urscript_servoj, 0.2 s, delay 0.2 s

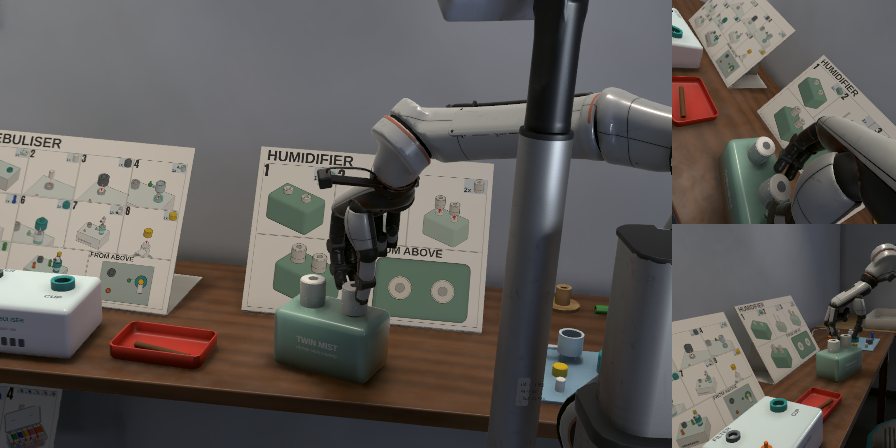R joints -50 -19 121 -42 57 30, 394 313 144, 0 -2 -100, 95 30 -1, 40, tips 22 35 176, 33 96 178, 9 97 178, -14 58 94, -30 55 84. Torso joints 281. Camera -992 379 688, 95 -2 -31, -1 -100 5
servoj([-0.8781, -0.3233, 2.1178, -0.7268, 0.9918, 0.5252])
rq_move(180)
set_thumb([0.022, 0.035, 0.176])
set_index([0.033, 0.096, 0.178])
set_middle([0.009, 0.097, 0.178])
set_ring([-0.014, 0.058, 0.094])
set_little([-0.030, 0.055, 0.084])
set_torso([0.281])

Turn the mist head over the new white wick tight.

servoj([-0.8241, -0.3461, 2.1552, -0.5854, 0.8801, 0.3530])
rq_move(189)
set_thumb([0.022, 0.034, 0.176])
set_index([0.033, 0.090, 0.178])
set_middle([0.009, 0.090, 0.178])
